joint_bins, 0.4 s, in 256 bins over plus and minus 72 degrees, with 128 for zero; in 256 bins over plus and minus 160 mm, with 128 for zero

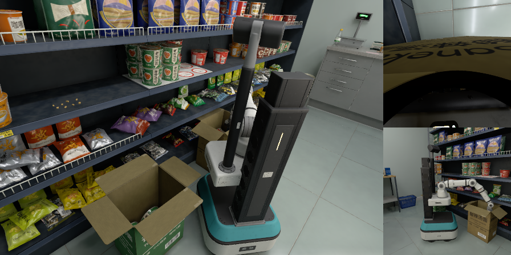R joints 15 78 67 8 38 30, 676 -143 292, -2 10 -99, -78 -62 -5, 11. Torso joints 176. Base. Camera -870 520 1330, 84 -17 -52, -16 -98 8

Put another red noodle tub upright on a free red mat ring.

128 128 128 128 128 128 1 128 128 128 128
